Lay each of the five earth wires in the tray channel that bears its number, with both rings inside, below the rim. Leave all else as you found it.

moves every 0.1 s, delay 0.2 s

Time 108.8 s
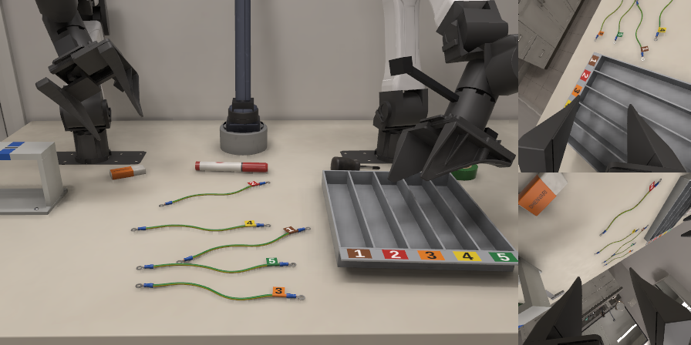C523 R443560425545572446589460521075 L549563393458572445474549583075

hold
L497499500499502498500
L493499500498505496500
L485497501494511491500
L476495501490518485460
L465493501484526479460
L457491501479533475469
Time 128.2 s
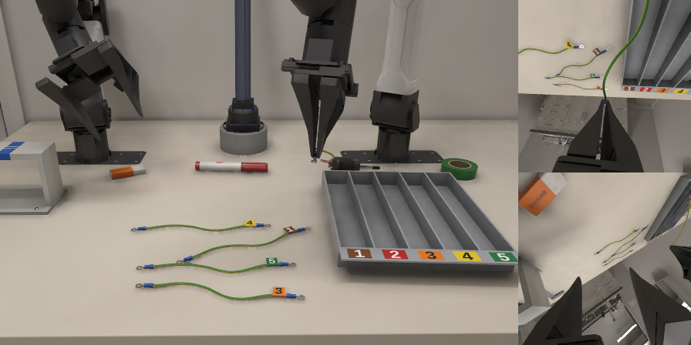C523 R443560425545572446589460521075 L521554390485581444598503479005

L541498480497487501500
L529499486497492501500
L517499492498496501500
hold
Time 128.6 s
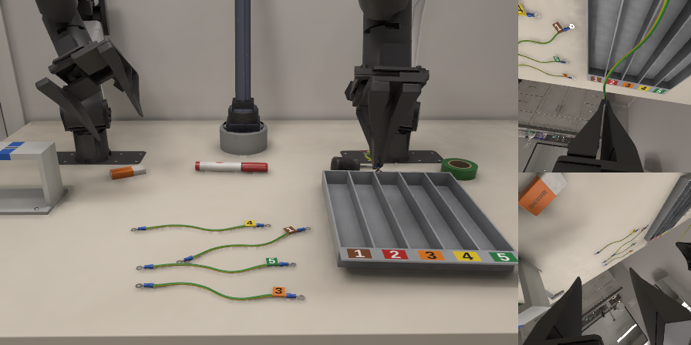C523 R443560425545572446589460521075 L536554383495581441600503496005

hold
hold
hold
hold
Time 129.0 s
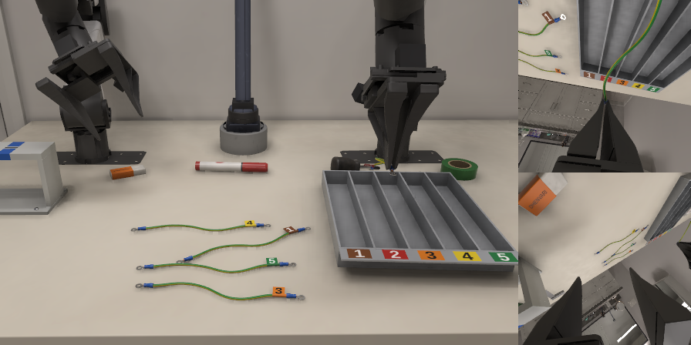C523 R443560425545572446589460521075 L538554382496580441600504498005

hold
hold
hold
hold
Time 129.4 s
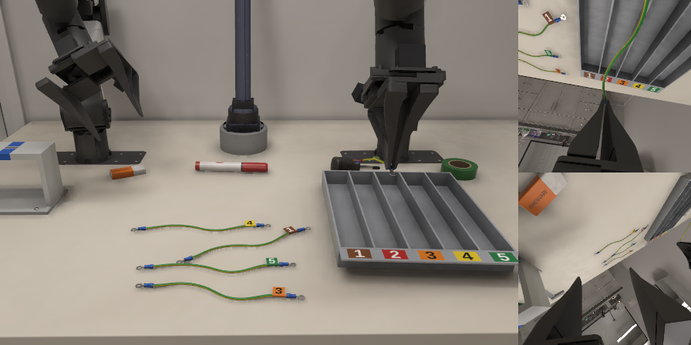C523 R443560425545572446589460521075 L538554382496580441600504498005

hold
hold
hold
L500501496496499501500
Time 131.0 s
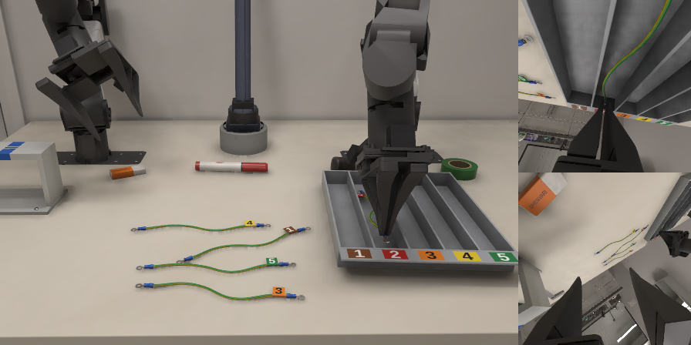C523 R443560425545572446589460521075 L538579380498580440600502499005

hold
hold
hold
hold
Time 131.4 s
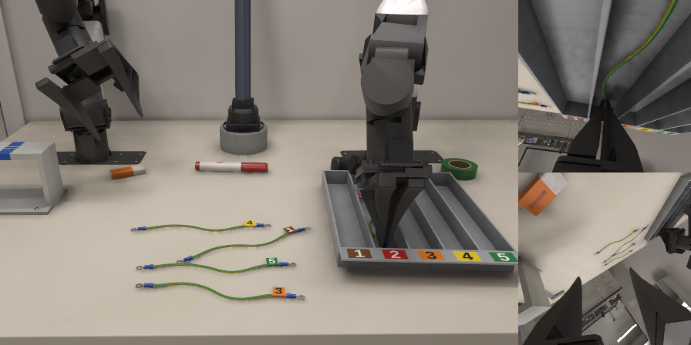C523 R443560425545572446589460521075 L538581380498579439600502499005

hold
L505508501501499498507
hold
hold
hold
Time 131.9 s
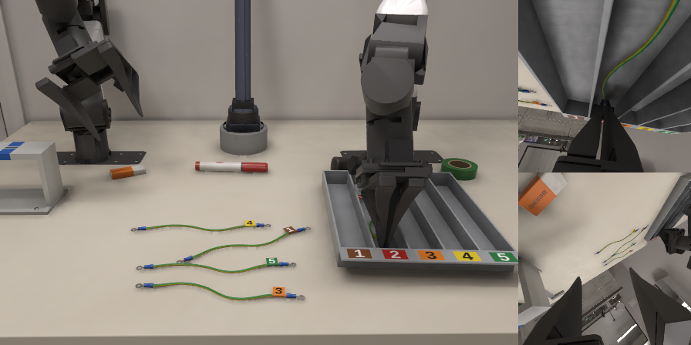C523 R443560425545572446589460521075 L538581379498579439600502499012

L505506502
L505500502
L504491502501500499500
L500476503501502500500
L493460504500505501500
L477447504498513502500
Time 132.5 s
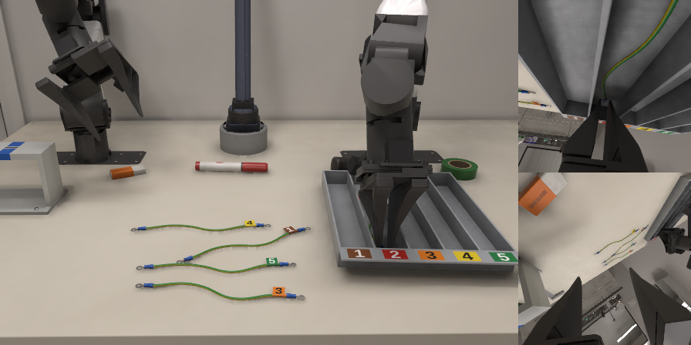C523 R443560425545572446589460521075 L539581380498580440600501499012

L458443505497521502510
L438455513498532501500
L422471521501540499500
L415487527502545497500
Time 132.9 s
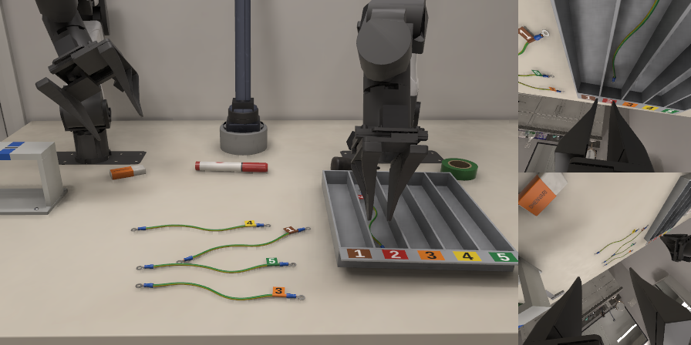C523 R443560425545572446589460521075 L530566379489577437599503486022

L411497527502548496500
L409504525502549496500
L409509525502550496500
L410508525501549497500
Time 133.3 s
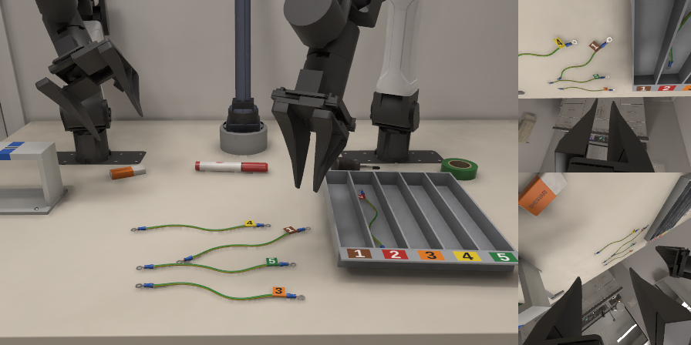C523 R443560425545572446589460521075 L504562386465577447584501446022

L410507525500549498500
L410508524499548499500
L410512522498547500500
L418521518498543500500
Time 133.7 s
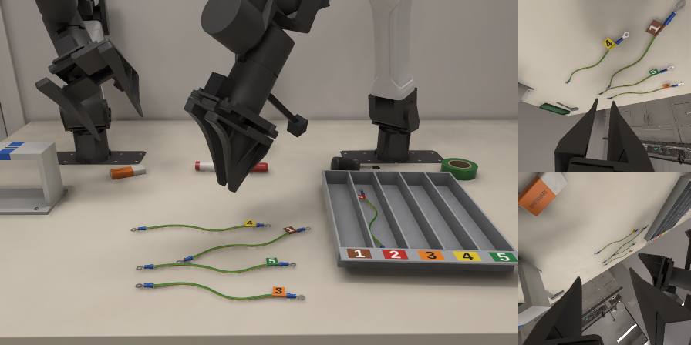C523 R443560425545572446589460521075 L477564392447577466553500415022

L431528514498538500500
L451533510498528500500
L470532506499520499500
L484524504
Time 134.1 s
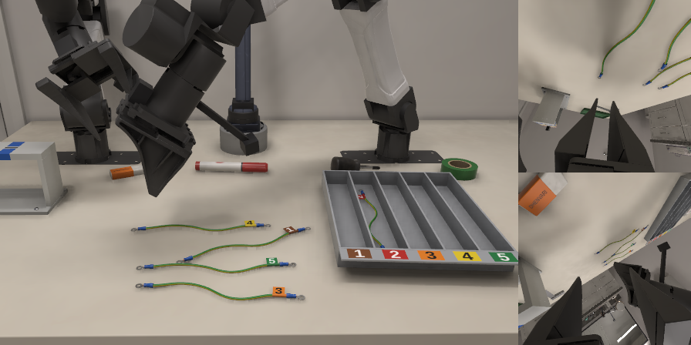C523 R443560425545572446589460521075 L453569395436575485520497402022

L489513500
hold
hold
L491504497498502503500
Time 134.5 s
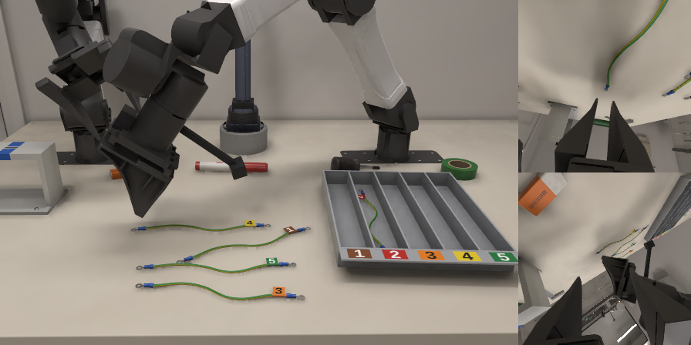C523 R443560425545572446589460521075 L452576397437577490512497401022

L491510496
L493519497
L498529499500500500500
L503537501502499498500
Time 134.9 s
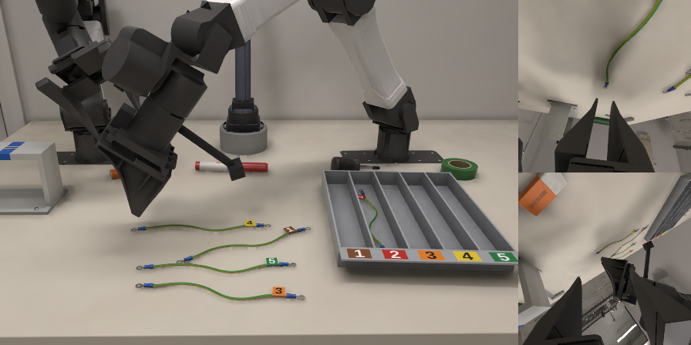C523 R443560425545572446589460521075 L450575396435575489511495401022

L507539503503497496500
L507533503503497496500
L505525502503497497500
hold
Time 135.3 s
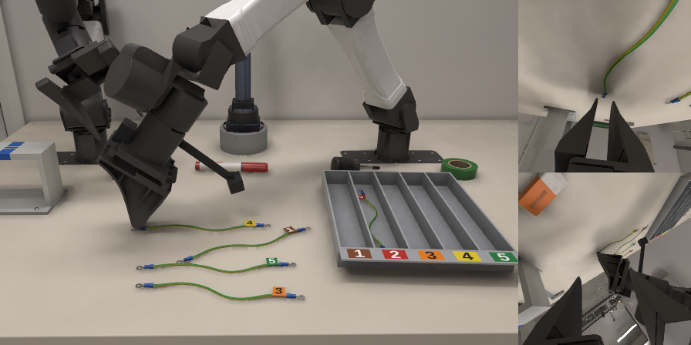C523 R443560425545572446589460521075 L451582397437577490512497401022

hold
L502517500501498498485
hold
hold
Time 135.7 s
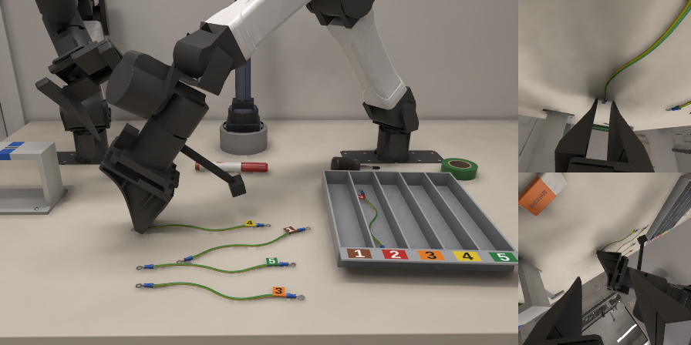C523 R443560425545572446589460521075 L451582396437577489513497401015

L504517501
L504514501
L505509501
L506500501501499497500
L507488501
L509473501500499496500
L511454501
L512436498499496497500
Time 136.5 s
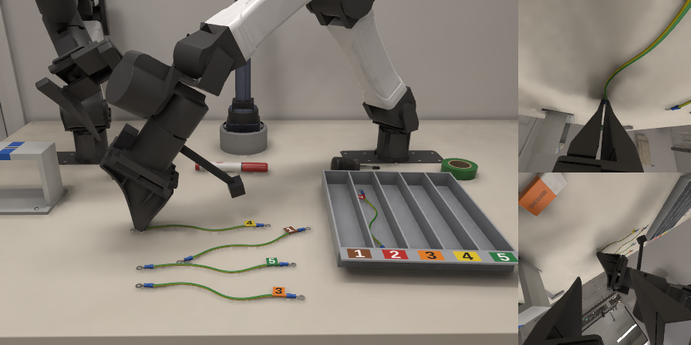C523 R443560425545572446589460521075 L451582396437577489513497401005

L516422497498492499500
L525419496498486499500
L539426496500479499500
L554443494503472498500
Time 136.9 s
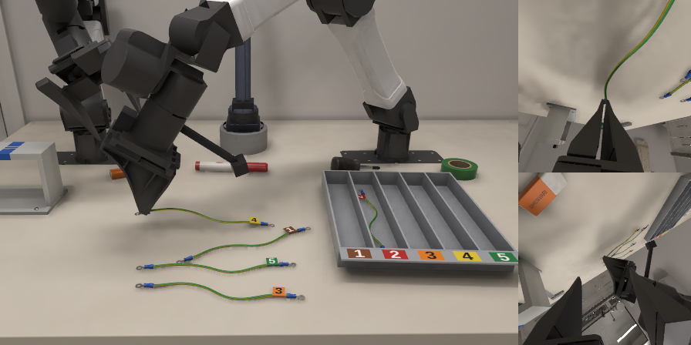C523 R443560425545572446589460521075 L453570396440579488515497401005

L568461491504466497500
L579479488505462498500
L588495489505461498500
L590502489504461499500
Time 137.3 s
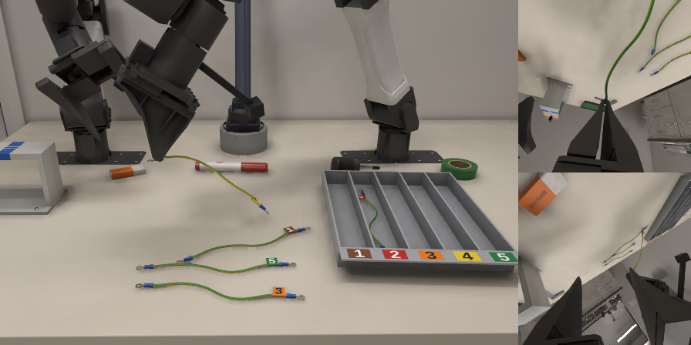C523 R443560425545572446589460521075 L465552394442578475537497407005

L587501486502462501500
L582497483499463503500
L579494481497464504500
L579494482496466504500
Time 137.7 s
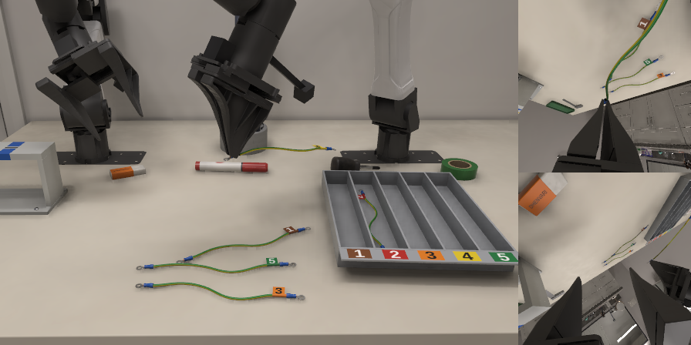C523 R443560425545572446589460521075 L493554391457582462567500425005

L581496484497467503500
L582498486497469502500
L583499487498470501500
L582500489498471501500
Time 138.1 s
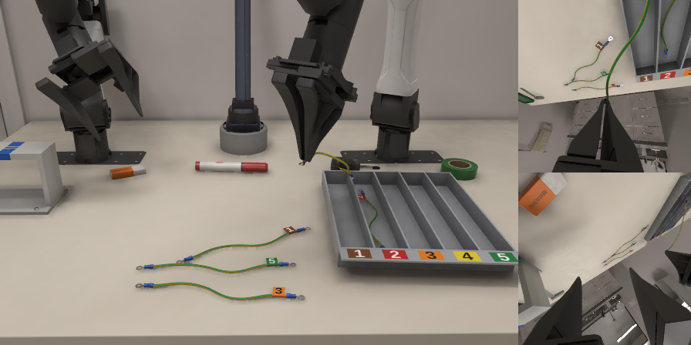C523 R443560425545572446589460521075 L517553387470581449587501451005

L582500490498472501500
L576501491498474501500
L568500493498477501500
L553500494498481501500
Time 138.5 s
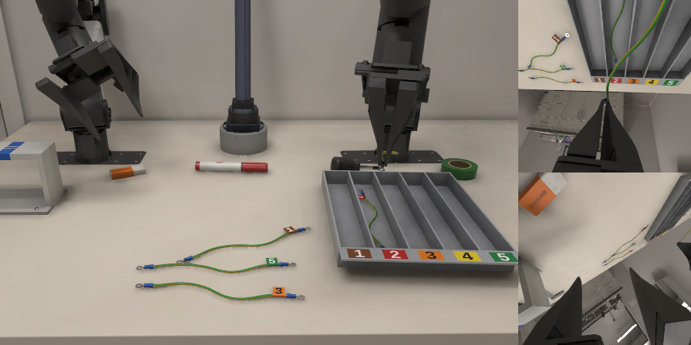C523 R443560425545572446589460521075 L542553383486581442598501478005

L539500496498486501500
L525499497498491500500
L514499498
L506499499498497500500
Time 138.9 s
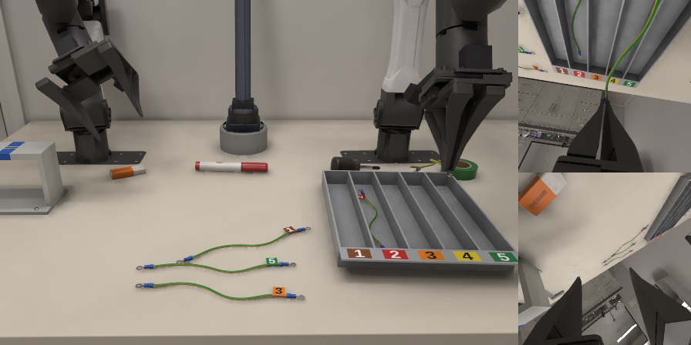C523 R443560425545572446589460521075 L559554381497581441600501497005

hold
hold
hold
hold
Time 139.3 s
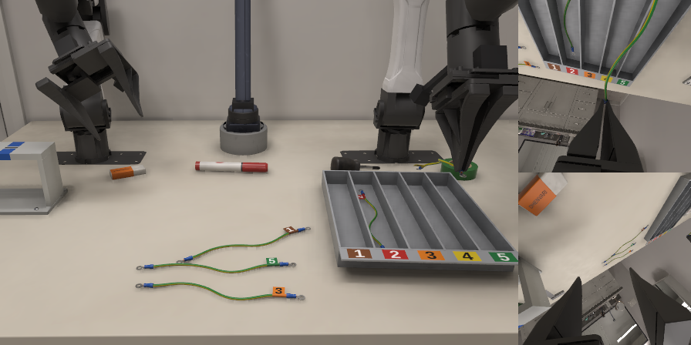C523 R443560425545572446589460521075 L561554380498580440600501499005

hold
hold
hold
hold
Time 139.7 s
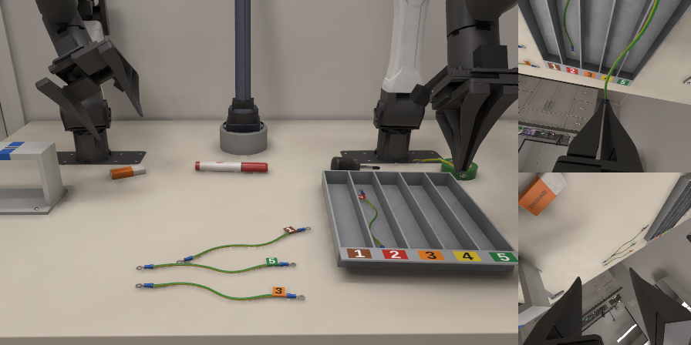C523 R443560425545572446589460521075 L561554380498580440600501499005

L503500499498497500500
L503501496496497500500
L504504494495496500500
L504509493494495499500
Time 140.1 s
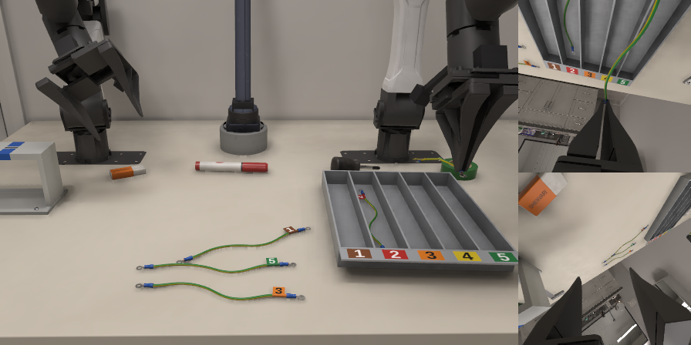C523 R443560425545572446589460521075 L561554380499580440600501499005

L503515492494495499500
L502521490493496499500
L502529488
L501536485
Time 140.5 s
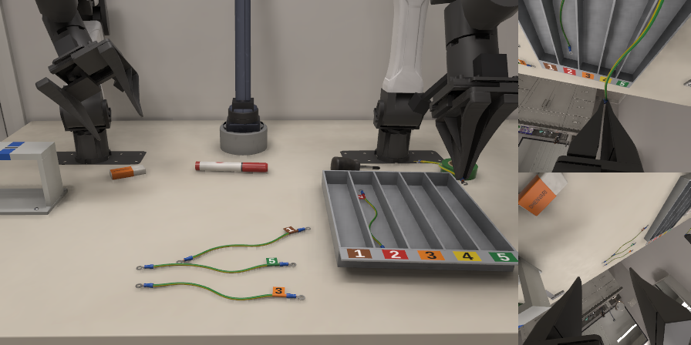C523 R443560425545572446589460521075 L561558379500579438600501502005

L501542485
L501547486497498500500
L502547493500498500500
L502541499502498500500
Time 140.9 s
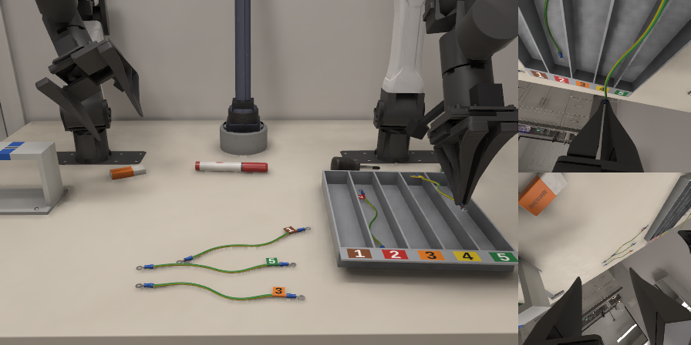C523 R443560425545572446589460521075 L562566378501577436600501503005

L502531501502498499500
L502521502501499499500
L502514502
hold
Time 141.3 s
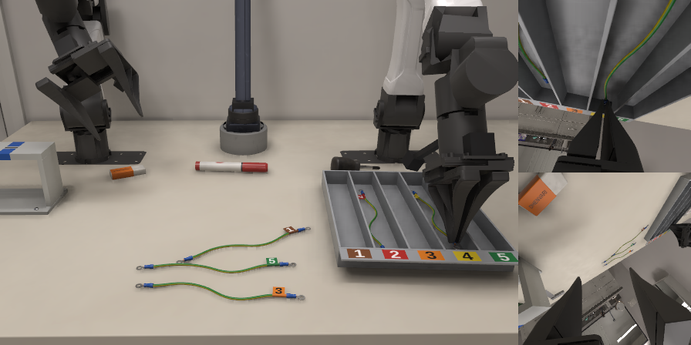C523 R443560425545572446589460521075 L562579378502579439600500503005

hold
hold
hold
hold
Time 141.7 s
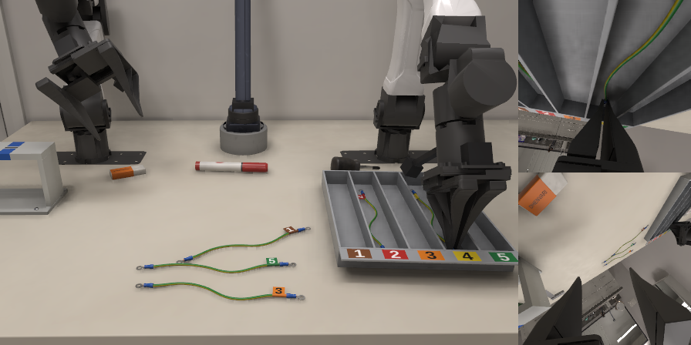C523 R443560425545572446589460521075 L562581378502579439600500503005

hold
L501506502501499500507
hold
hold
hold
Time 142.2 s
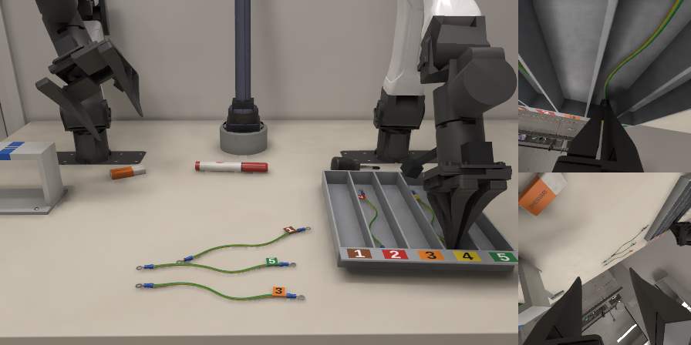C523 R443560425545572446589460521075 L562581378502579439600500503012

hold
L501501502
L501494502
L498480502501500501500
L494464502500502501500
L480451499499508502500
L463445495497516502510
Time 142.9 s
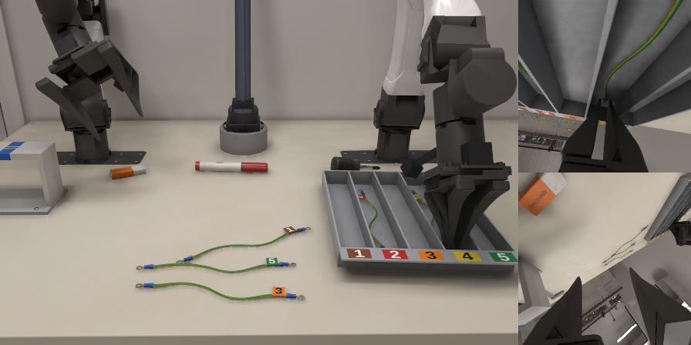C523 R443560425545572446589460521075 L562581379502580440600500503012

L441454496499527501500
L423469501502536499500
L412484505503542498500
L408495506504544497500
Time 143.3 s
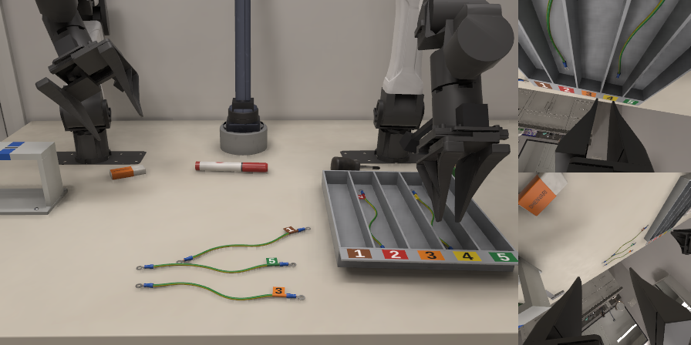C523 R443560425545572446589460521075 L552566376493577437599501490022

L407504505504544497500
L408508504504544497500
L409507503503544497500
L410505503502544498500
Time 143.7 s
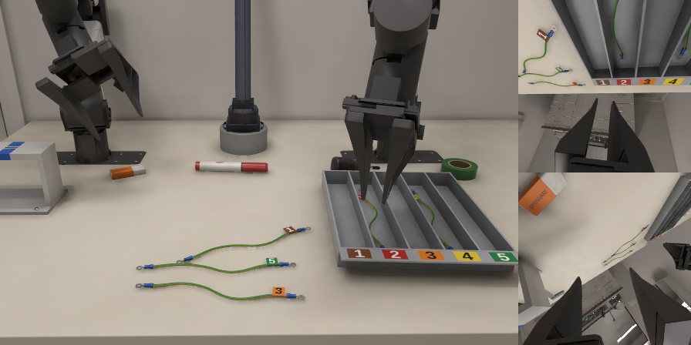C523 R443560425545572446589460521075 L528562376472578443590500456022

L411505504502544498500
L412507506503543498500
L413511506503543498500
L414516506503543498500
